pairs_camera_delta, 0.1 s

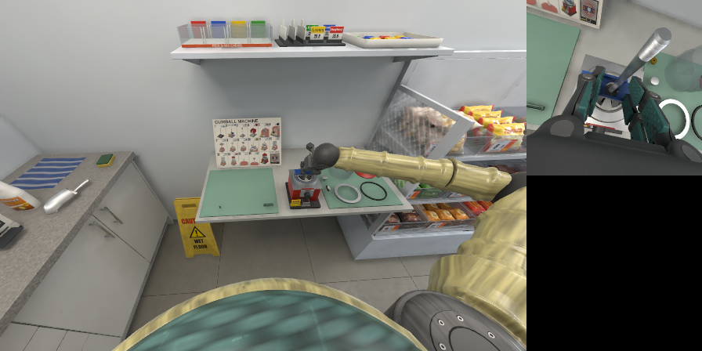R 213 -35 839, -2 15 99, 100 -3 3, 39. Base. Head -14 44. Camera 762, 0 -72 -70

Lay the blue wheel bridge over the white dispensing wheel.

position x=+0 y=+4 z=+3 rotation rx=-0.5 ry=+0.0 rz=+0.0 grip=-11 | base forward=+0 left=+0 turn_left=+0.0
